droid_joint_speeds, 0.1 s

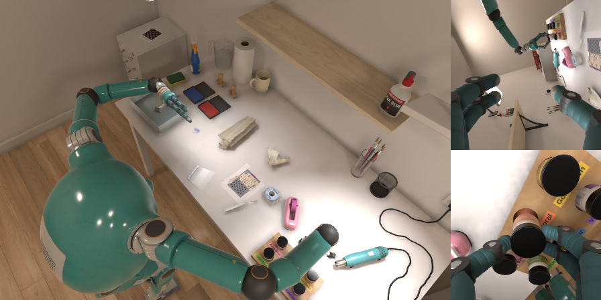R joints 108 95 -103 77 -64 77 -31, 475 -524 92, -10 11 -99, -86 -50 3, 32, tips 0 -24 144, 12 25 146, -12 26 147. L joints 45 75 -19 102 -16 61 74, 466 177 258, 0 -100 0, 34 0 -94, 61, tips 0 39 145, 12 -38 147, -12 -38 147. Torso joints 402. Base. Camera 7 -601 1305, 38 42 -82, 77 -64 3

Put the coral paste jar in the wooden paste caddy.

[-0.14, -0.15, -0.01, -0.20, 0.12, 0.01, -0.12, 0.86, 0.000, 0.000, 0.000, 0.000, 0.000, 0.000, 0.000, 0.000, 0.000, 0.00, 0.00, 0.00, -0.01, 0.00, 0.00, 0.00, 0.52, 0.000, 0.000, 0.000, 0.000, 0.000, 0.000, 0.000, 0.000, 0.000, 0.000, 0.000, 0.000, 0.00]
